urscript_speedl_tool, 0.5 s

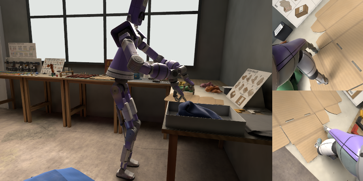R 295 353 1310, -34 94 0, 94 34 1, 2, tips 32 78 95, 28 150 88, 6 40 64, -10 37 59. L 507 344 1684, -11 99 10, -90 -14 41, 58, tips 17 4 124, 21 -98 125, 5 -41 64, -10 -37 59. Base. Camera 1165, 0 20 98, 100 -2 0

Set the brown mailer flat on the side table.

speedl(in_tool([0.002, -0.031, 0.011, 0.00, -0.06, -0.14]), a=5) # right
rq_move(252) # right
set_thumb([0.000, 0.000, 0.000]) # right
set_index([-0.006, -0.011, 0.017]) # right
set_middle([0.000, 0.000, 0.000]) # right
set_ring([0.000, 0.000, 0.000]) # right
speedl(in_tool([0.012, 0.102, 0.016, -0.01, 0.01, -0.15]), a=5) # left
rq_move(111) # left
set_thumb([0.000, 0.000, 0.000]) # left
set_index([0.000, 0.003, 0.002]) # left
set_middle([0.000, 0.000, 0.000]) # left
set_ring([0.000, 0.000, 0.000]) # left
set_base([0.000, 0.000, 0.000])
